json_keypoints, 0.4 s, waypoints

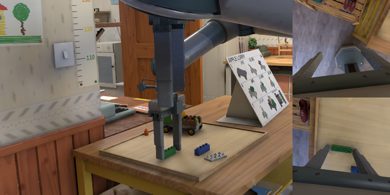R 604 -319 828, 0 0 -100, -42 -91 0, 80. L 515 88 1090, 0 0 -100, 0 -100 0, 128. Base. Camera 404 717 1212, 24 -95 -20, -97 -24 -5
{"right": {"points": [603.6, -318.5, 947.6, 624.6, -273.5, 827.6, 583.1, -364.0, 827.7]}, "left": {"points": [515.1, 87.5, 1209.9, 514.9, 13.7, 1089.7, 514.8, 161.7, 1090.0]}, "base": [0.0, 0.0, 0.000]}

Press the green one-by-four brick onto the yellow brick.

{"right": {"points": [603.5, -318.4, 948.2, 618.2, -287.0, 828.2, 589.3, -350.2, 828.3]}, "left": {"points": [515.1, 87.8, 1209.8, 515.1, 13.9, 1089.7, 514.9, 161.9, 1089.9]}, "base": [-0.1, -0.1, 0.000]}
